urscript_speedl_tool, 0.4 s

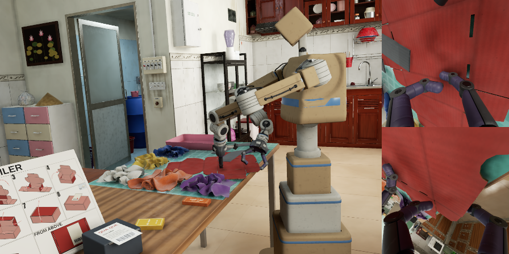R 266 482 1609, -45 75 -48, 87 48 -7, 45, tips 0 -31 130, 0 31 131. L 121 475 1647, 3 90 44, -7 44 -89, 0, tips 0 -4 144, 0 -12 108. Base. Camera 1287, -1 16 99, 100 7 0

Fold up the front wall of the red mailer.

speedl(in_tool([0.045, -0.071, -0.080, -0.21, 0.20, 0.10]), a=5) # right
rq_move(187) # right
set_thumb([0.000, 0.000, 0.000]) # right
set_index([0.000, -0.004, 0.000]) # right
speedl(in_tool([0.000, 0.000, 0.000, 0.00, 0.00, 0.00]), a=5) # left
rq_move(234) # left
set_thumb([0.000, 0.012, 0.004]) # left
set_index([0.000, 0.000, 0.000]) # left
set_base([0.000, 0.000, 0.000])
